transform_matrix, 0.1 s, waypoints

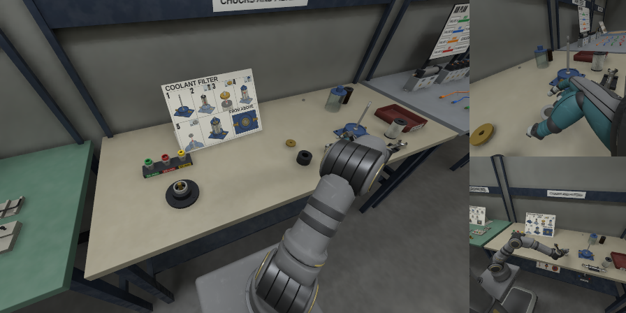R 418 -472 94, 74 26 -62, 34 -94 1, 46, tips 13 -1 104, 13 79 105, 6 37 62. Base. Camera 15 128 608, 65 -26 -71, -37 -93 0
matrix: 0.581 0.342 0.739 0.418 0.217 -0.940 0.264 -0.472 0.785 0.007 -0.620 0.094; gripper: 0.046; thumb: 0.013 -0.001 0.104; index: 0.013 0.079 0.105; middle: 0.006 0.037 0.062
base: 0.000 0.000 0.000

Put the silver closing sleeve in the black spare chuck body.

matrix: 0.534 0.279 0.798 0.400 0.156 -0.960 0.232 -0.509 0.831 0.001 -0.556 0.064; index: 0.013 0.080 0.105; middle: 0.006 0.037 0.061
base: 0.000 0.001 0.000
